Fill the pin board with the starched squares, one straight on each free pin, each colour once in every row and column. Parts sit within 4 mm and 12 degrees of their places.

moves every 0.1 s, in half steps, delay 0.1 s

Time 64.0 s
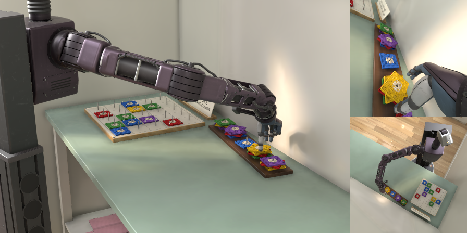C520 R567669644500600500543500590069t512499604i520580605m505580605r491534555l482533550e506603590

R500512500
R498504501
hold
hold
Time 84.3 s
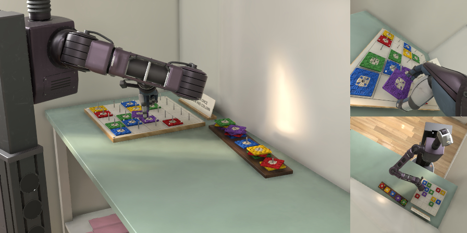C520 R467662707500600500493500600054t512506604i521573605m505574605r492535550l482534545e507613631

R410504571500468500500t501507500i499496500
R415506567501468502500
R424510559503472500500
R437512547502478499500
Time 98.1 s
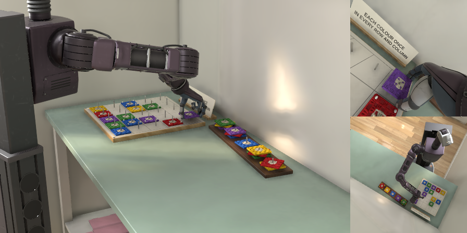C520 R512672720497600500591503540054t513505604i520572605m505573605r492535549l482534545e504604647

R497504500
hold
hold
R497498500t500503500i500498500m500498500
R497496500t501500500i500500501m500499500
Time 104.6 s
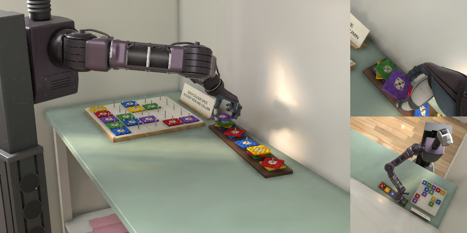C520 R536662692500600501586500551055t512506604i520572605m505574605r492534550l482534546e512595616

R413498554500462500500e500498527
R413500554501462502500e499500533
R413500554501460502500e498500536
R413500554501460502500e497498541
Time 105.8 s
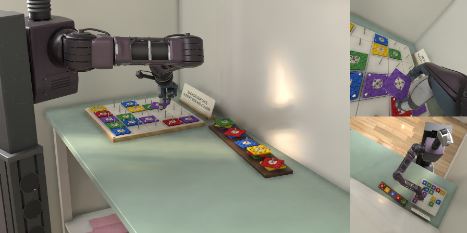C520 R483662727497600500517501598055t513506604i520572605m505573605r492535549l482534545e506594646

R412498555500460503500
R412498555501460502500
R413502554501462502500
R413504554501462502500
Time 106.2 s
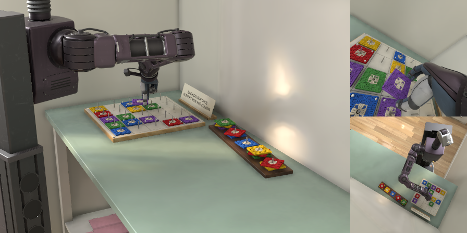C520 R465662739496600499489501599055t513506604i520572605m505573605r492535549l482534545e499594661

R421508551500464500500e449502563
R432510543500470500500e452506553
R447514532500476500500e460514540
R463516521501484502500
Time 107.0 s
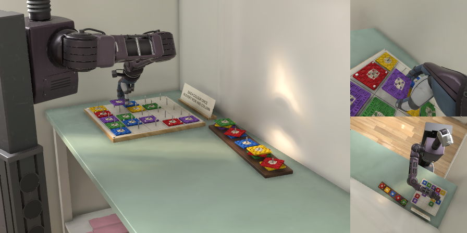C520 R448667750495600497462501593055t513506604i520572605m505573605r492535549l482534545e487598674

Rt499507500
hold
hold
hold
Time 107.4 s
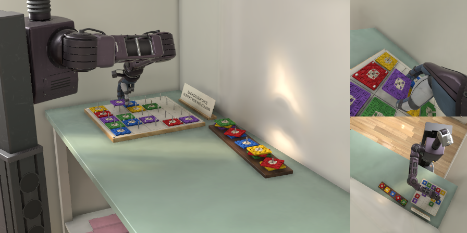C520 R449667750495600497463501593055t512506604i520572605m505573605r492535549l482534545e487598674

hold
R499500498
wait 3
R498502501500500497500
R497504502501502494500
R497506502
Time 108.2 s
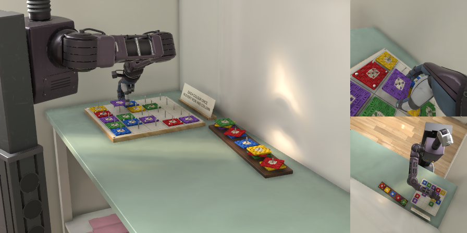C520 R449667750497600498463501593055t512506604i520572605m505573605r492535549l482534545e486598674

R496506501
R497508500
R499510498
R499510498
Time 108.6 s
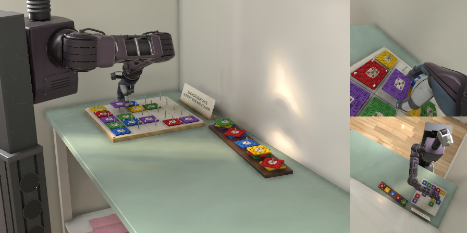C520 R449669750498600498463501593055t512506604i520572605m505573605r492535549l482534545e486599675

R497508500
hold
hold
hold
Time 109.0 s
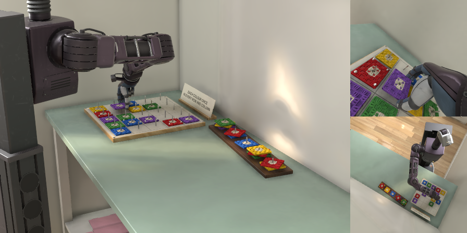C520 R448670750498600498463501593055t512506604i520572605m505573605r492535549l482534545e485600675

R497508500
R497516500
R499516498
R500510500
hold
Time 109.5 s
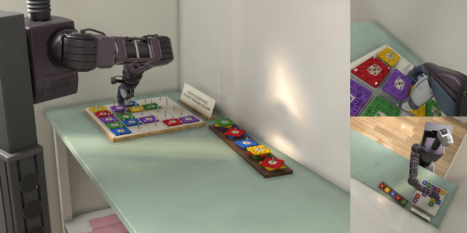C520 R448673750498600498463501593055t512506604i520572605m505573605r492535549l482534545e485602675

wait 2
Rt500503500i500498500m500498500
R499496498t500501500i500499500m500499500
R499492498t500498500i500502500m500502500
R497490500t500496500i500505500m500505500
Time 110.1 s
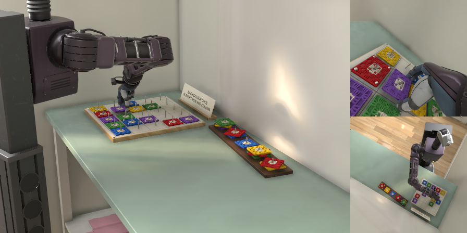C520 R449673750498600498463501593056t512504604i520573605m505574605r492535549l482534545e485602675

R497484500t500493500i500508500m500507500r500500501l500500501
R497478500i500506500m500505500r500498503l500500502
R499470498t500497500i500503500m500502500l500500503
R500466497r500499503
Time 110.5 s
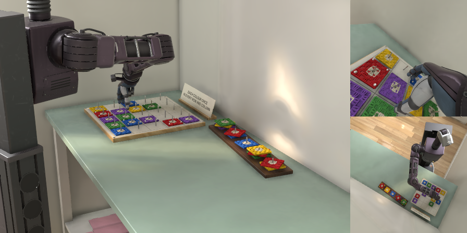C520 R448669750498600498463501593070t512498604i520580605m505580605r492534552l481534546e486599675

R514470485500506500500t501501500e517468490
R531478471500512500500r500500502l500500501
R550482453500520500500r500500502l500500501
R562484439500524500500r500500502l501499502
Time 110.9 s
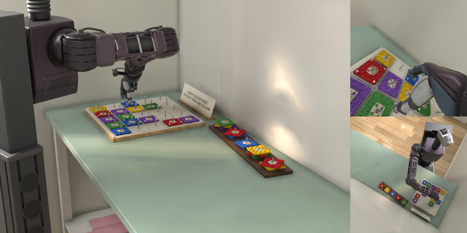C520 R454663745497600498471501596069t513499604i520580605m505580605r492534554l481534548e492593669

R572490429499528498500
R579496425499532498500
R581498424500532500500
R582500422500532500500e546500409
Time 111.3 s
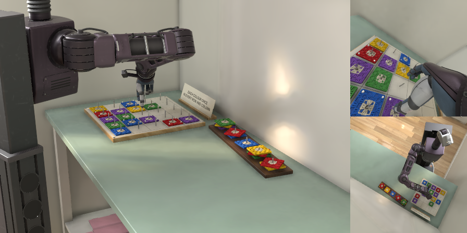C520 R471662729497600499493501600068t513499604i520580605m505580605r492534555l482533550e504593652

R581500424499532498500e537496413
R581500424499532498500e531496409
R579500425499532498500
R581500424499532498500
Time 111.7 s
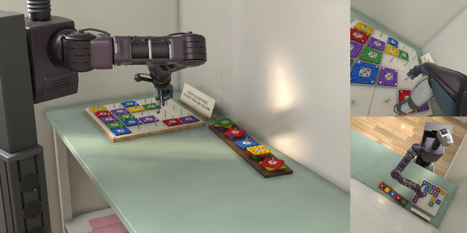C520 R488662713498600500516501599068t513499604i520580605m505580605r492534555l482533550e510593633

R582500425500532500500
R582500425500532500500
R581500424499532498500e501494418
R582498422499532498500e498488421
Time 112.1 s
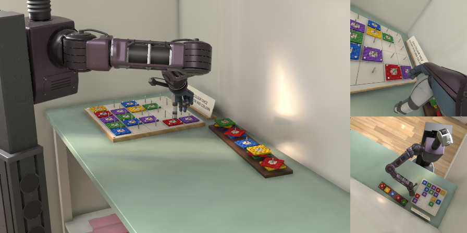C520 R505662697498600500539501592068t513499604i520580605m505580605r492534555l482533550e512593614

R580498426499530498500
R580500426499532498500
R582500425499532498500
R582500422499532498500
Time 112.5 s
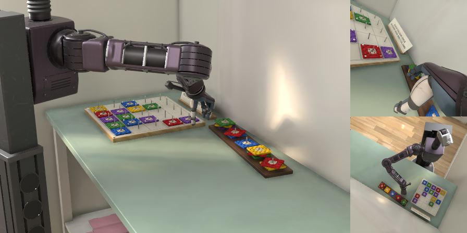C520 R523662681499600500559500581068t513499604i520580605m505580605r492534555l482533550e510592599

R579498425499532498500
R580498426499532498500e485492452
R580498426499532498500e487490460
R582498425499532498500
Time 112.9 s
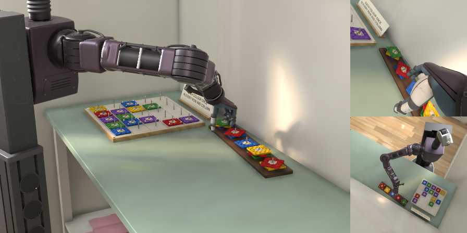C520 R540662664499600500576500565068t513499604i520580605m505580605r492534555l482533550e507591589

R582502425499532498500
R580506426499532498500
R573508434499528498500
R563510443499524498500
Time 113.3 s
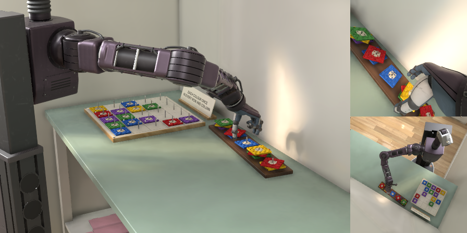C520 R557663649499600500588500547068t513499604i520580605m505580605r492534555l482533550e505591585

R548512454499520498500
R531512468500514500500
R517510483500508500500
R509508491499504498500
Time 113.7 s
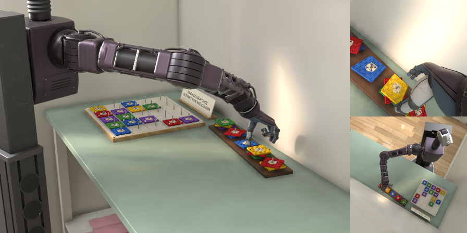C520 R564666641499600500593501537068t513499604i520580605m505580605r492534555l482533550e505592585

hold
hold
hold
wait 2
R498498504
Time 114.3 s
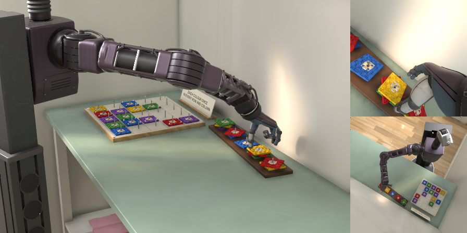C520 R565667641500600500593500537068t513499604i520580605m505580605r492534555l482533550e505593585

hold
hold
hold
R497510500
R496520498
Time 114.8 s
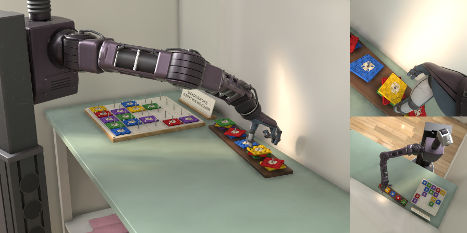C520 R565667641500600500593500537068t513499604i520580605m505580605r492534555l482533550e505593586

R497524500e505504511
R497522500500502500500e502500510
R498516501
R497512500
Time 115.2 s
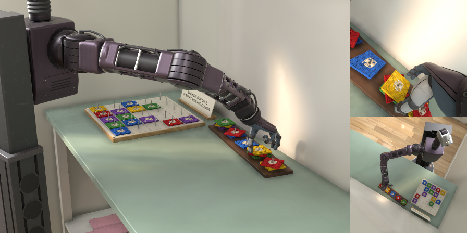C520 R565671641500600500593500536068t513499604i520580605m505580605r492534555l482533550e506593588

R498506501
hold
hold
hold
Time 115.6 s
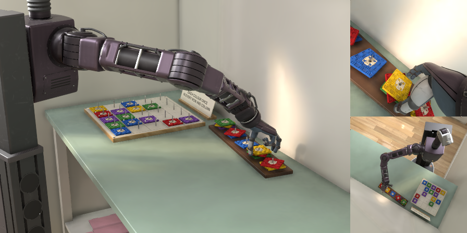C520 R565673641500600500593500536068t513499604i520580605m505580605r492534555l482533550e506594588

Rt500506500i500495500m500495500
hold
Rt500506500i500495500m500495500
Rt500505500i500495500m500495500
Rt500505500i500495500m500495500
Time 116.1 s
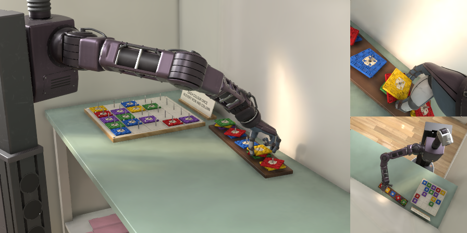C520 R565673641500600500593500536057t513505604i520574605m505575605r492534555l482533550e506594588

Rt499500500i500495500m501500500
Rt500504500i500499500m500499500
Rt500508500i500498500m500498499r500500498l500500498
Ri500499500
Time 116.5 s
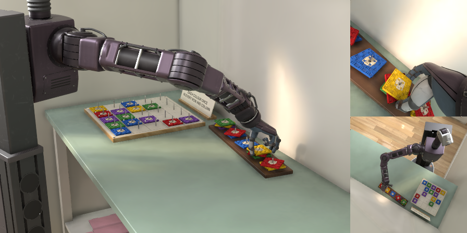C520 R565673641500600500593500536055t513505604i520573605m505574605r492534555l482533549e506594588

Ri500497500m500496499r500500497
Rm500496500l500500498
Rr500500498
Rt501507500r500500498l500501498
R497496500
R497490500
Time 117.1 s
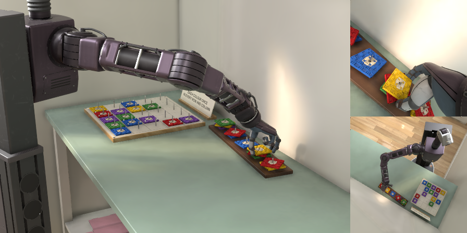C520 R565673641500600500593500536055t513506604i520573605m505574605r492533551l482534546e506594588

R498482501
R497476502r500501499l500500499
R497474502
R497474500
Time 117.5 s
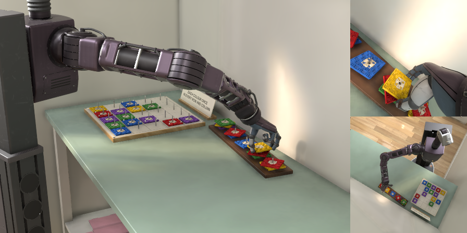C520 R565669641500600500593500536055t513506604i520573605m505574605r492534550l482534545e506592586

R493476507500496500500
R482478523500488500500
R469480539500480500500
R455480554500474500500
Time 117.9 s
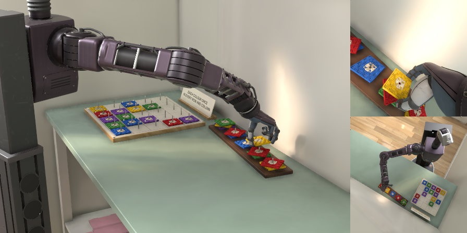C520 R563665644500600500591500541055t513506604i520573605m505574605r492534550l482534545e505591585

R446484565500468500500
R440492574500464500500
R438498578500462500500e510496525
R437500577500462500500e512494531
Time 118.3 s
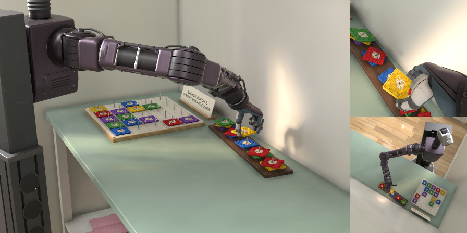C520 R552662658500600500579500561055t513506604i520573605m505574605r492534550l482534545e507591589

R435498578501460502500
R435498578501460502500
R437500577500462500500
R437500577500462500500
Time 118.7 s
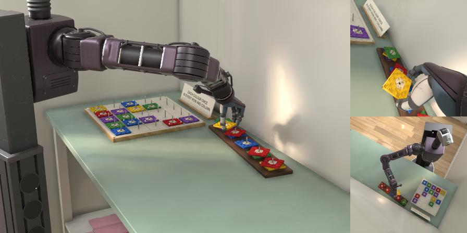C520 R539662674500600500559500581055t513506604i520573605m505574605r492534550l482534545e510591598

R436498579500462500500e511498554
R438498578500462500500e510494559
R437498577500462500500e508492567
R437500577501462502500e506492567
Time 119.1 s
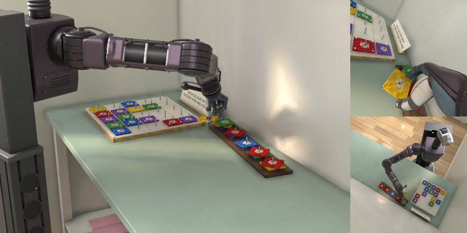C520 R526662691500600500534500594055t513506604i520573605m505574605r492534550l482534545e512590610

R437498577501462502500
R437498577500462500500
R437496577502462499500
R435500575500462500500
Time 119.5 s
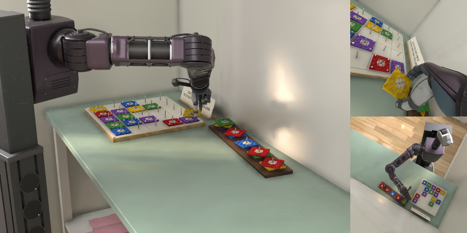C520 R514662707500600500507500600054t513506604i520573605m505574605r492534550l482534545e512590626

R435500578500462500500
R437504577500462500500
R439506573502462499500e476526571
R445510564502466499500e474528570
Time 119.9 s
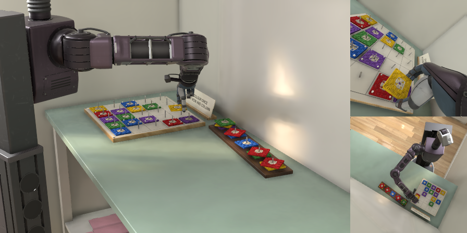C520 R501663723500600499479501598054t513506604i520573605m505574605r492534550l482534545e508594642

R455512551500474500500
R468514537500480500500
R478512525502488499500
R488510514502494499500
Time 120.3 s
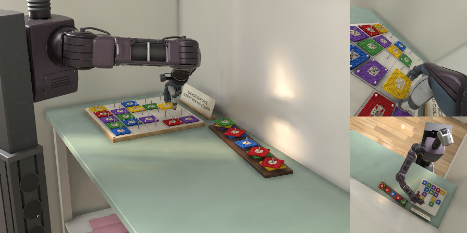C520 R493666733500600499462500593054t513506604i520573605m505574605r492534550l482534545e503599651

R493506505
R496502501
hold
Rt499507500i499496500m501497500r500501500
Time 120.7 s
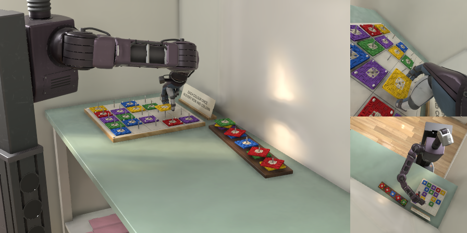C520 R492667734500600500461500592054t513506604i520573605m505574605r492534550l482534545e503600652

hold
hold
hold
hold
hold
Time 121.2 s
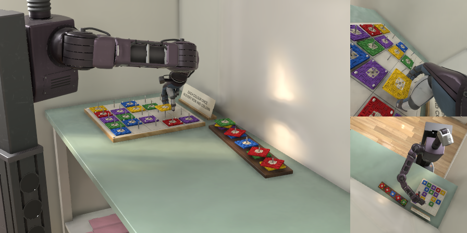C520 R492667734500600500461500592054t512506604i520573605m506574605r492535550l482534545e503600652

R499500498497500502500
R499502498493500505500
R497506500t501507500
R496506501
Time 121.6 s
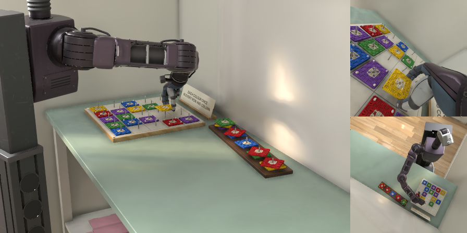C520 R492667734498600497461502592054t512506604i520573605m506574605r492535550l482534545e502601653

R497508500
R497510500
R498510501
R498508501
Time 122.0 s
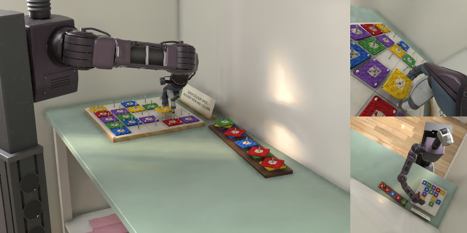C520 R492670734498600497461502592054t513506604i520573605m506574605r492535550l482534545e502603653

R497504500
hold
hold
R498506501t502507500m499496500
R498514501
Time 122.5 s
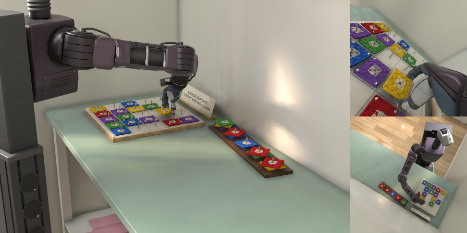C520 R492670734498600497461502592054t513506604i520573605m506574605r492535550l482534545e501604653

R497514500
R497508500
hold
hold
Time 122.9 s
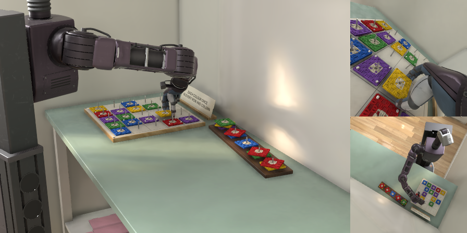C520 R492673734498600497461502592054t514506604i519573605m505573606r492535550l482534545e501605653

Rt499507500
hold
Rt499505500i500497500m500498500
Rt500502500i500499500m500499500
R496496501t501499500i500501500m500501500
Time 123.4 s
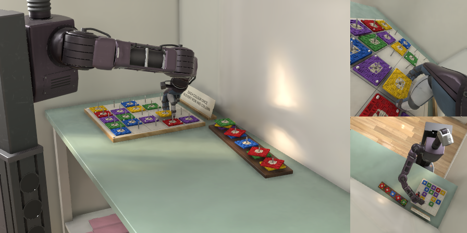C520 R492673734498600497461502592055t513506604i519573605m505574606r492535550l482534545e501605653

R497492500t501497500i500504500m500503500
R497490500t501495500i500505500m500505500
R497484500t500493500i500506500m500506500r500499502l500499502
R497478500t499495500m500504500r500498503l501498502
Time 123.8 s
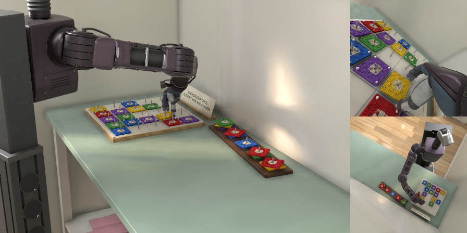C520 R492672734498600497461502592063t514502604i520577605m505577606r492535550l482534545e501604653

R498470501t499498500i500502500l501498503
R500466497t499500500r500499502e508474494
R511472485498504501500r500500502e513472484
R524480468500508500500l500500501
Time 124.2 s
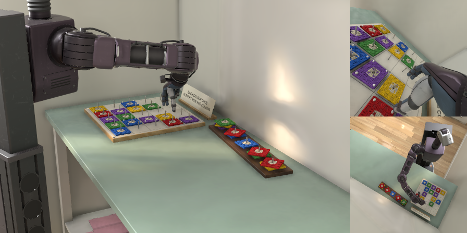C520 R493665734498600497461502592069t513498604i520580605m505580606r492533553l483532548e503599651

R539484451500514500500
R553484436500516500500r500500501
R560490426500518500500l500501501
R564496421500520497500e524486419
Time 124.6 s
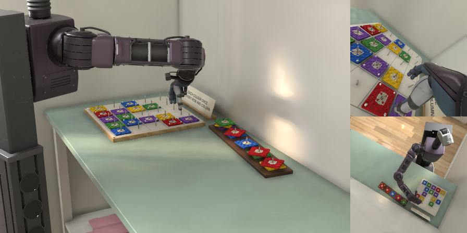C520 R502662723498600498470502595069t513498604i520580605m505580606r492533555l482532549e509596638

R564498418499522498500e519484423
R566498419500522500500l500500501e513488418
R567498418500522500500l500500501e509494423
R566500417500520500500e503496422
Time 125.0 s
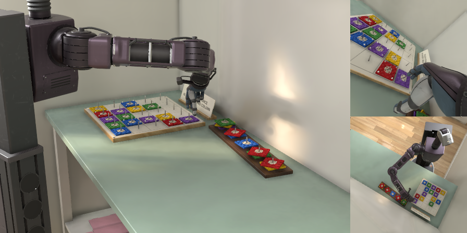C520 R516662705498600499486501599069t513498604i520580605m505580606r492533555l482532550e512593621

R566500417499520498500e500498427
R567498418500522497500e496498429
R566498419500522497500e495498437
R567498418500522500500e491500438
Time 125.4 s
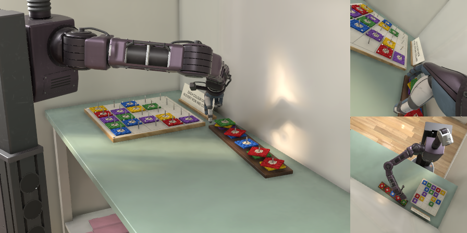C520 R530662688499600499501501600069t513498604i520580605m505580606r492533555l482532550e511593606

R567498418500522500500e490502448
R566500419499520498500e489502454
R567500418500520497500e490500458
R567500418500522497500
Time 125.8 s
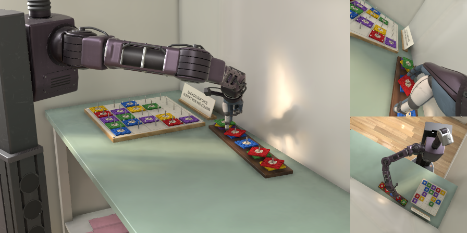C520 R545662670499600499516501599069t513498604i520580605m505580606r492533555l482532550e509593596

R567500418500522500500
R564504421500520500500
R559508427499518498500
R551510437499518498500
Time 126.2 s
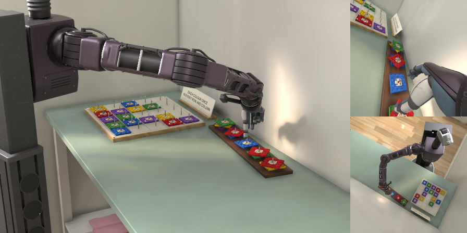C520 R559663653499600500531500595069t513498604i520580605m505580606r492533555l482532550e507595591

R540512452499514498500
R527514469500510497500
R515512482
R506508491
